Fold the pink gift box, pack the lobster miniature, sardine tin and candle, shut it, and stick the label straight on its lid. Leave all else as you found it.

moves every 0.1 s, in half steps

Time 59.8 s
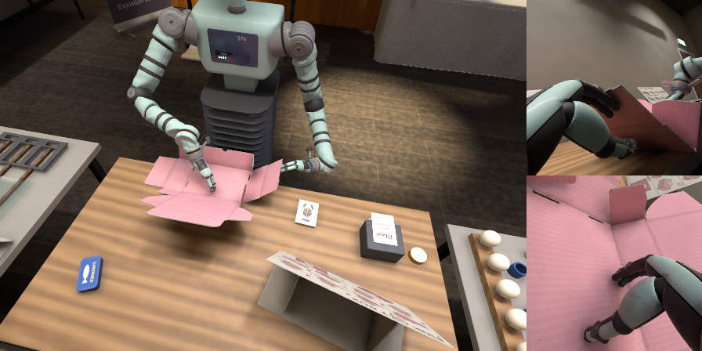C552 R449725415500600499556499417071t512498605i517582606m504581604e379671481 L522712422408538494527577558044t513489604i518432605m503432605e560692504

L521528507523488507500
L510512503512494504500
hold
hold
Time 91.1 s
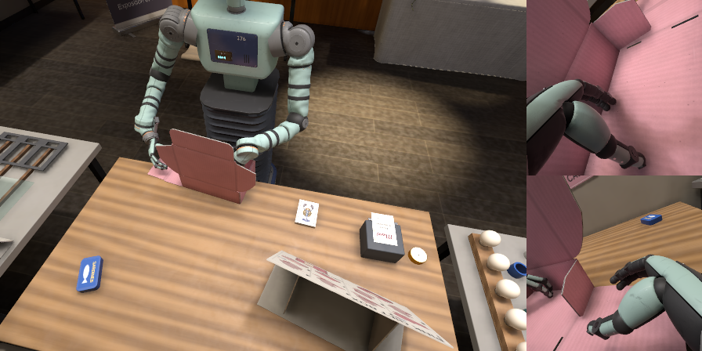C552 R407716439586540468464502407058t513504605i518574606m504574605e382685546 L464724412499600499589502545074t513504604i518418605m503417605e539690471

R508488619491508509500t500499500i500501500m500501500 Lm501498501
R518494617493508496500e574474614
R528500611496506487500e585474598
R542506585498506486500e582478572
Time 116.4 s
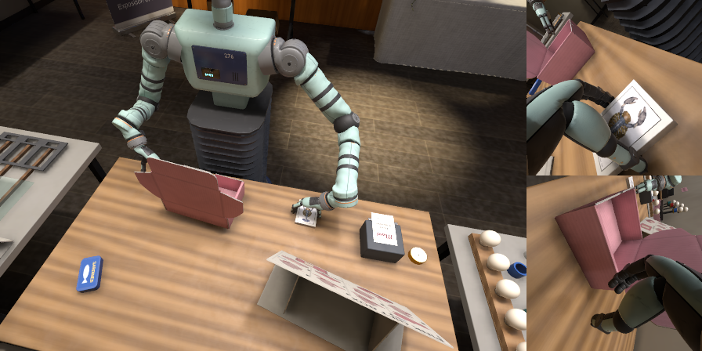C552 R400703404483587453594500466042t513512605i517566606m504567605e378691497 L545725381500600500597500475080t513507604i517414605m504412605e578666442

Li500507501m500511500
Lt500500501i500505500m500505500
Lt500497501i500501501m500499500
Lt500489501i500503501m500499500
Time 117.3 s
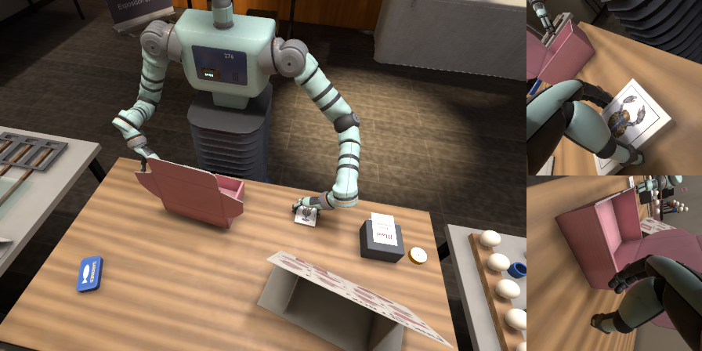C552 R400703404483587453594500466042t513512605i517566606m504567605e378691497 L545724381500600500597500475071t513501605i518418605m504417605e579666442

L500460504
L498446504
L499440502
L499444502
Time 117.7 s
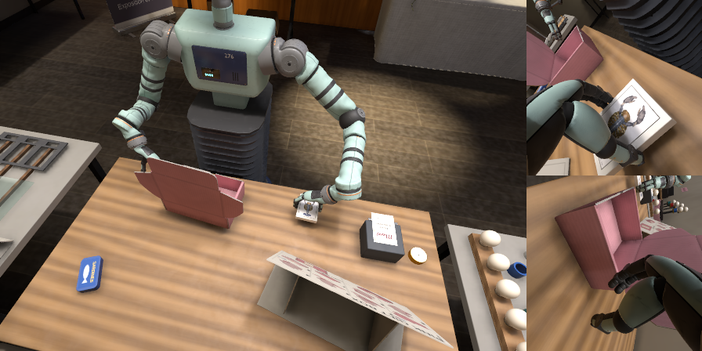C552 R400703404483586453594500466042t513512605i517566606m504567605e378691497 L545714381500600500597500475071t513502605i518418605m504418605e583661442

L499464502
hold
hold
L499496502
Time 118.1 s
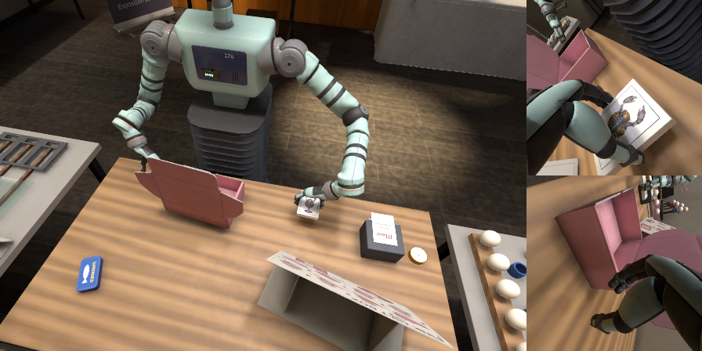C552 R400703404483587453594500466042t513512605i517566606m504567605e378691497 L545710381500600500597500475071t513502605i518418605m504418605e584658442

L490494502
L450486506500502500500e488512494
L405476510
L384470512499502502500
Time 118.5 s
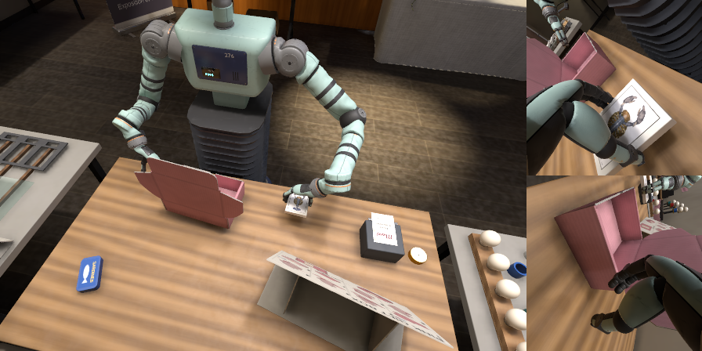C552 R400703404482587453594500466042t513512605i517566606m504567605e378691497 L532707383500600500597500474071t513502605i518418605m504418605e582660441

L381468513499502502500
L383466514
L383468514500502500500e458518458
L383472514e450520454
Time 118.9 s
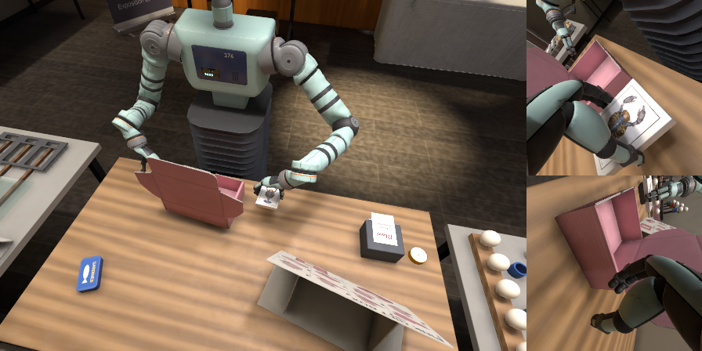C552 R400703404482587453594500466042t513512605i517566606m504567605e378691497 L506701386500600500596500473071t513502605i518418605m504418605e575663433

L382474516e444518451
L382476516e437518452
L383480514e428518452
L383490514499502502500e419520456
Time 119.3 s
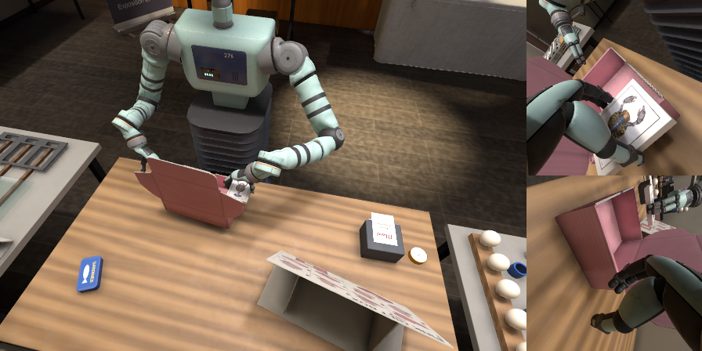C552 R400703404482587453594500466042t513512605i517566606m504567605e378691497 L480697389500600500596500472071t513502605i518418605m504418605e561667422

L386498511e415520463
L408512509499502502500
L435522505
L467516503499502502500
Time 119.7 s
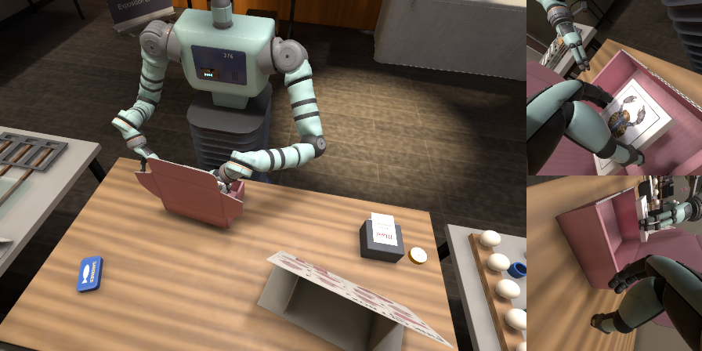C552 R400703404483587453594500466042t513512605i517566606m504567605e378691497 L463700390500600500596500471071t513502605i518418605m504418605e546671417

L492504503
hold
hold
L502498501
hold
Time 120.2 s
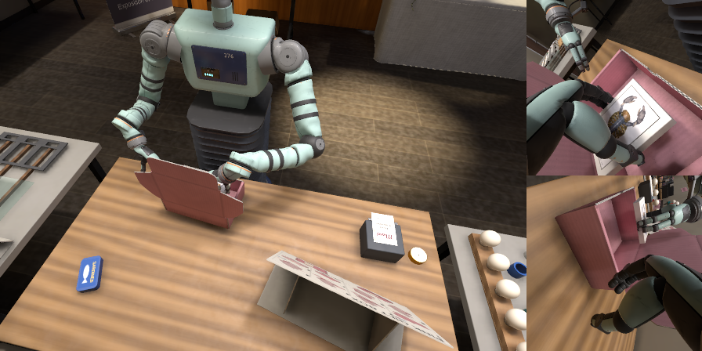C552 R400703404483587453594500466042t513512605i517566606m504567605e378691497 L462701390500600500596500470071t513502605i518418605m504418605e545671417

L502498501
hold
L502498501
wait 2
L502518496
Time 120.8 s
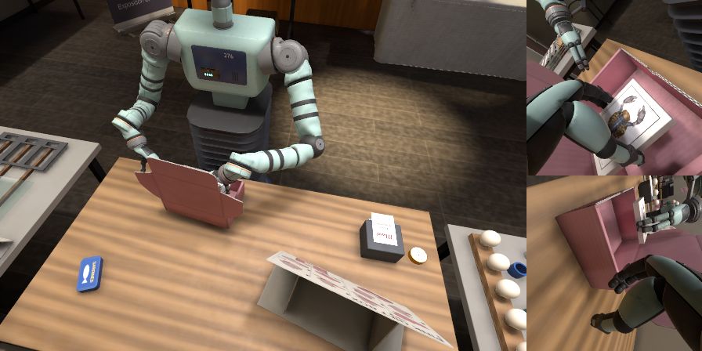C552 R400703404483587453594500466042t513512605i517566606m504567605e378691497 L462702390500600500596500470071t513502605i518418605m504418605e545671417

L499540493
L499550493
L498550495
L499550497498502499500
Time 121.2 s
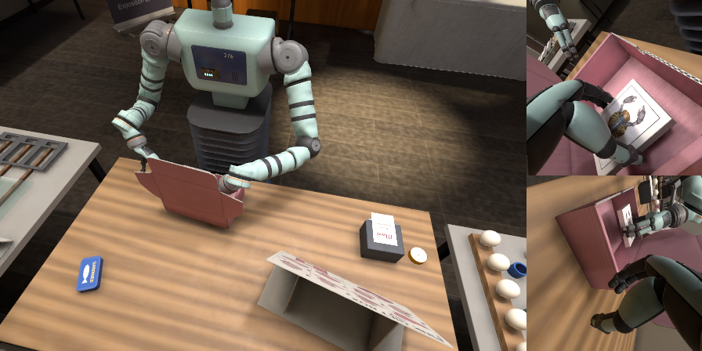C552 R400703404483587453594500466042t513512605i517566606m504567605e378691497 L462713388500600500595500470071t513502605i518418605m504418605e542675420

L499548497e482520518
L501540498
L500530500
L500522500
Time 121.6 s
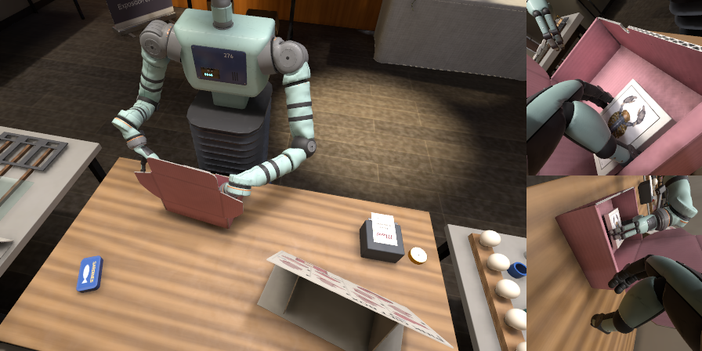C552 R400703404483587453594500466042t513512605i517566606m504567605e378691497 L462722387500600500595500469071t513502605i518418605m504418605e539679423

L499516502
L502508501
Lt500487501i500508502m500505501
Lt500496500i500503500m500502500
Lt500501500i500499500m500499500
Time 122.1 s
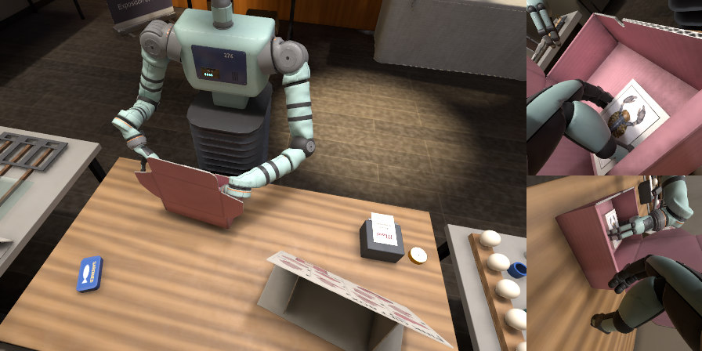C552 R400703404483587453594500466042t513512605i517566606m504567605e378691497 L462724387500600500595500469072t513502605i518418605m504417605e539679424

Lt500501500m500499500
Lt500502500i500498500m500498500
Lt500502500i500498500m500497500
Lt500504500i500496500m500495500
Lm500497500
Lt500503500
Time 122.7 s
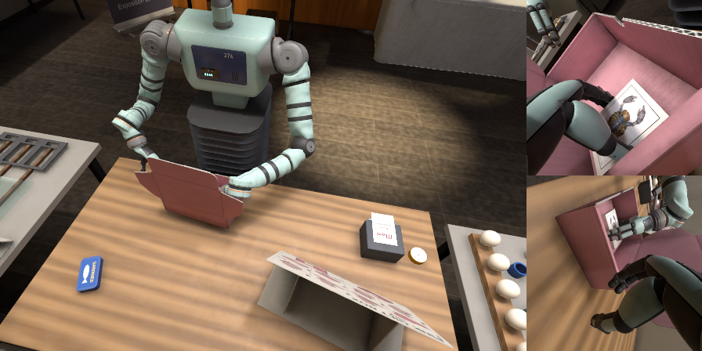C552 R400703404483587453594500466042t513512605i517566606m504567605e378691497 L462724387500600500595500470080t513508604i518412605m504412605e539679424

hold
L501496503
L501484503
L502468505
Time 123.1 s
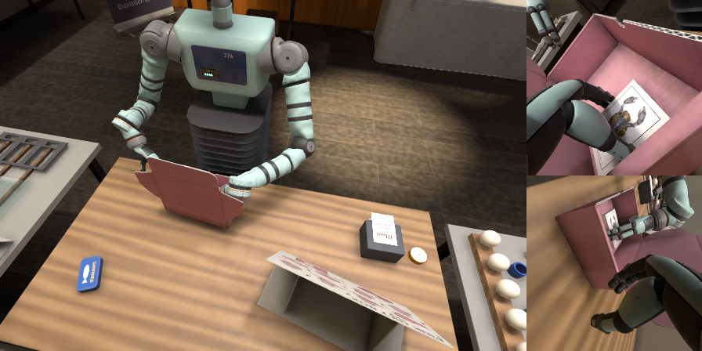C552 R400703404483587453594500466042t513512605i517566606m504567605e378691497 L462723387500600500595500470080t513509603i518412605m504412605e539679424

L504442506
L503420508
L503410508
L503414508
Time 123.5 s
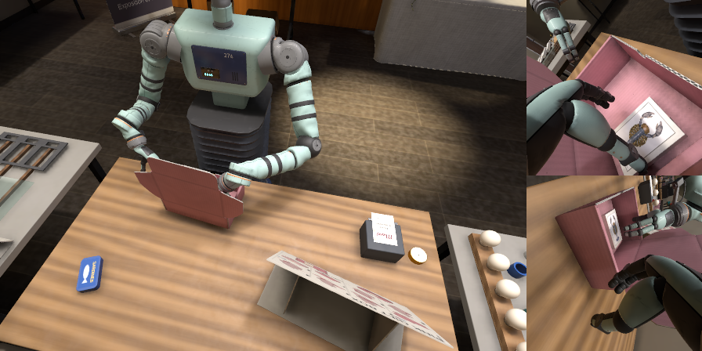C552 R400703404483587453594500466042t513512605i517566606m504567605e378691497 L462707389500600499595500470080t513509603i518412605m504412605e543674419

L501448507e506484485
L500482504
hold
hold
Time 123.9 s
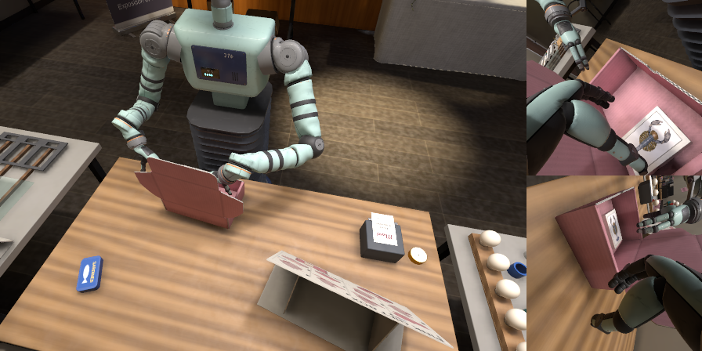C552 R400703404483587453594500466042t513512605i517566606m504567605e378691497 L462701389500600499595500470080t513509603i518412605m504412605e544671417

R478464495504502502500t500498500i501503500m500502500 L539470495t500499501i500501501m500501500
R455432488507504504500 L574442491
R447424484505504503500t500493500i500508500m500507500e434462453 L587434489t500496501i500505501
R447424486503502504500t500498500i500502500m500502500e440460460 L590434488t500499500i500501500m500502500
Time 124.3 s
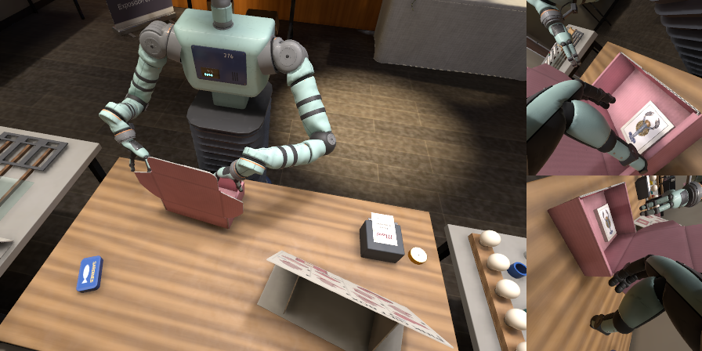C552 R392692402480588456593503464047t513509605i518570606m504569605e367685490 L475692387500600499595500470080t513508604i518416606m504413605e555665416

R444426487t500494500i500506500m500506500e440454467 L590434488t500496501i500501500
R439428487500500500500t500497500i500502500m500503500e443450471 L589432489t500499500i500497499
R437430488t500492500i500507500m500508500e448450475 L589432489t500498501
R435432487t500497500i500502500m500502500e453450478 L589434489t500494502i500499500m500503500
